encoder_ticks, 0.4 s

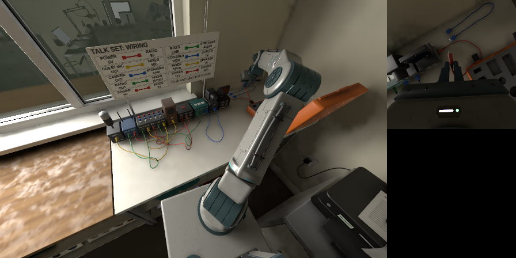R joints 58 38 29 72 -11 46 -16, 611 -426 200, 46 -15 -88, -31 -95 0, 10. Torso joints 410. Base. Camera -2 125 638, 62 -21 -75, -32 -95 0
2713,2483,2381,2872,1928,2569,1871,10,410,0,0,2048

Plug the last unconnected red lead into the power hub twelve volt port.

2687,2344,2331,2887,1944,2632,2014,0,410,0,0,2048
